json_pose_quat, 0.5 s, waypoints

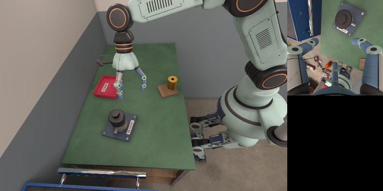R 527 188 263, -4 37 -93, -20 -91 -36, 96, tips 0 -56 147, 49 28 147, -49 28 147. Base. Camera 371 524 671, 17 -60 -78, -98 -19 -6
{"arm": {"position": [0.527, 0.188, 0.263], "rotation": [0.186, -0.977, 0.097, 0.039], "gripper": 0.096, "thumb": [0.000, -0.056, 0.147], "index": [0.049, 0.028, 0.147], "middle": [-0.049, 0.028, 0.147]}, "base": [0.000, 0.000, 0.000]}

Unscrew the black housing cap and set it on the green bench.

{"arm": {"position": [0.590, 0.230, 0.180], "rotation": [0.031, -0.919, 0.391, 0.020]}}
